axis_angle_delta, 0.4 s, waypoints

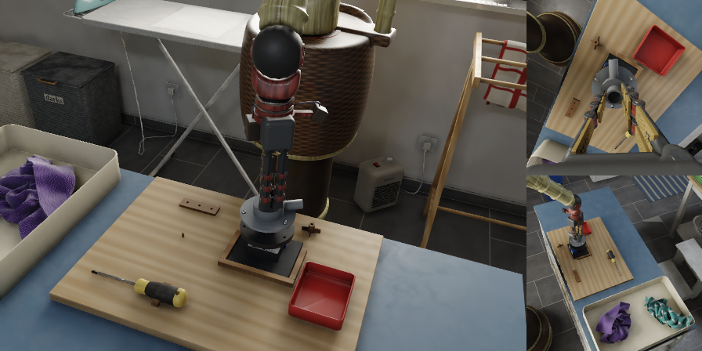R 607 166 179, 0 0 -100, 78 63 0, 30. Camera 1292 459 759, -74 -33 -59, -44 90 4

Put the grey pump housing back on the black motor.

position: 0.0 0.1 -1.8; rotation: 0.89 0.45 0.05 0.2; gripper: 0.0
